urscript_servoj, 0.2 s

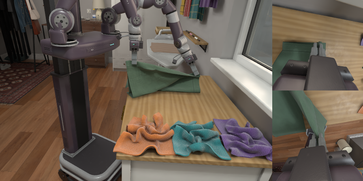R joints -45 27 15 112 0 25 17, 313 64 366, 1 1 -100, 47 -88 0, 11. L joints 20 60 10 86 -42 -12 46, 604 353 271, 57 5 -82, 32 -93 16, 7. Torso joints 820. Base. Camera 832 -830 680, -44 79 -43, 86 50 3
servoj([-0.7851, 0.4688, 0.2703, 1.9568, -0.0008, 0.4317, 0.2980]) # right
rq_move(226) # right
servoj([0.3484, 1.0409, 0.1679, 1.5008, -0.7404, -0.2155, 0.8075]) # left
rq_move(236) # left
set_torso([0.820])
set_base([0.000, 0.000, 0.0000])

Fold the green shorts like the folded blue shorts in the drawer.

servoj([-0.7827, 0.4687, 0.2700, 1.9566, -0.0006, 0.4328, 0.2955]) # right
rq_move(240) # right
servoj([0.3478, 1.0417, 0.1672, 1.4987, -0.7395, -0.2144, 0.8073]) # left
rq_move(243) # left
set_base([0.000, 0.000, -0.0002])
